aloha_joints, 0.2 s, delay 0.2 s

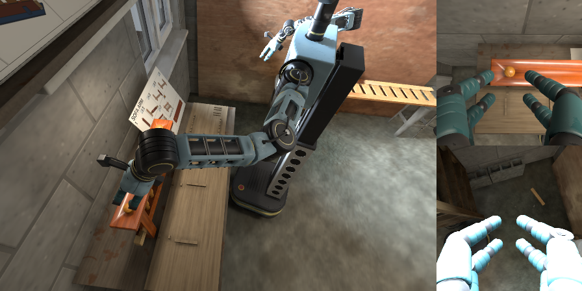R joints 84 139 -109 142 -109 46 -83, 270 -438 1022, 45 0 -89, 0 -100 0, 19, tips 18 -18 131, 19 18 131, -19 17 131, -19 -17 131. L joints 96 93 -68 55 -95 84 -113, 386 749 1234, 48 14 -86, 27 -96 -1, 39, tips 18 28 131, 19 -27 131, -19 -28 131, -19 28 131. Torso joints 818. Base. Camera 111 890 1742, 18 -58 -80, -93 -37 5
[1.670, 1.620, -1.190, 0.966, -1.650, 1.472, -1.981, 0.35, 0.018, 0.028, 0.131, 0.019, -0.027, 0.131, -0.019, -0.028, 0.131, -0.019, 0.028, 0.131, 1.462, 2.421, -1.898, 2.480, -1.897, 0.803, -1.451, 0.17, 0.018, -0.018, 0.131, 0.019, 0.018, 0.131, -0.019, 0.017, 0.131, -0.019, -0.017, 0.131, 0.818, 0.000, 0.000, 0.000]

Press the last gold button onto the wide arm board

[1.676, 1.655, -1.172, 1.009, -1.651, 1.505, -1.973, 0.35, 0.018, 0.027, 0.131, 0.019, -0.027, 0.131, -0.019, -0.028, 0.131, -0.019, 0.028, 0.131, 1.462, 2.421, -1.898, 2.480, -1.897, 0.802, -1.451, 0.17, 0.018, -0.018, 0.132, 0.019, 0.018, 0.131, -0.019, 0.017, 0.131, -0.019, -0.018, 0.131, 0.818, 0.000, 0.000, 0.000]
